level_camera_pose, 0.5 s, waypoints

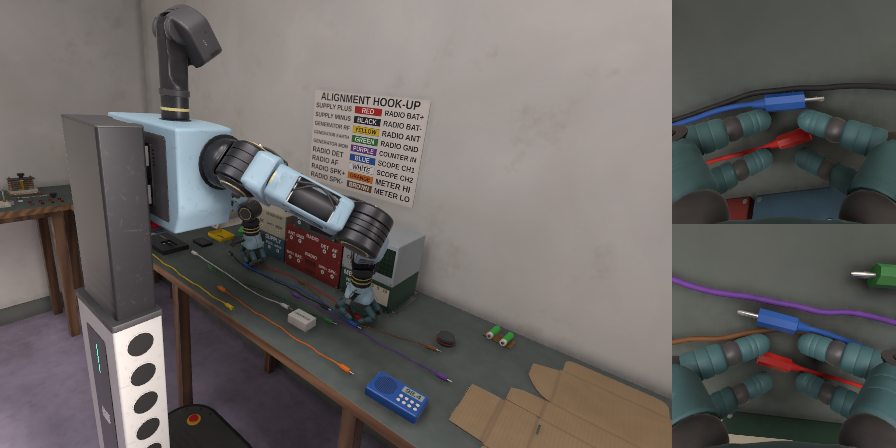R 127 626 942, 4 100 7, -89 0 45, 19, tips 19 -18 109, 19 18 109, -19 17 109, -19 -18 109. L -253 626 1251, 7 100 6, -61 0 79, 18, tips 19 17 109, 19 -17 109, -19 -17 109, -19 17 109. Base. Camera 1403, 3 32 95, 100 -10 0
R532657486504600507411500545019t500500500i500500500m500500500r500500500 L437656563507600506439500579018t500500500i500500500m500500500r500500500 B500500500

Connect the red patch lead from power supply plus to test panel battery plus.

R531650490500600500424500565019t500500499 L441650563500600500421500561019 B501500500
